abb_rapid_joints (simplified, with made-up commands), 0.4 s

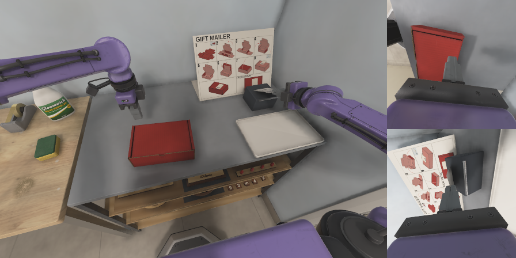R joints 68 98 107 112 -108 -31 -51, 574 -478 134, 88 2 -48, -48 -1 -88, 0. L joints 127 22 57 84 -25 -94 -17, 538 96 154, 0 -1 -100, 100 -7 0, 0. Torso joints 678. Base. Head -12 51. Camera 124 -16 548, 61 -13 -78, -21 -98 0
T_ROB_R: MoveAbsJ [67.8,97.8,107.4,111.9,-107.9,-30.8,-51.5], v10, fine, tool0;
T_ROB_R: g_MoveTo 0.3;
T_ROB_L: MoveAbsJ [127.2,21.8,56.8,84.4,-25.0,-93.9,-17.2], v10, fine, tool0;
T_ROB_L: g_MoveTo 0.0;
Set_torso [677.9];
Set_base [0.0,0.0,0.0];
Set_head [-12.3,51.1];

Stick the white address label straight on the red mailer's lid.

T_ROB_R: MoveAbsJ [68.0,97.8,107.6,111.9,-107.3,-31.1,-51.8], v10, fine, tool0;
T_ROB_R: g_MoveTo 0.0;
Set_head [-12.1,51.1];
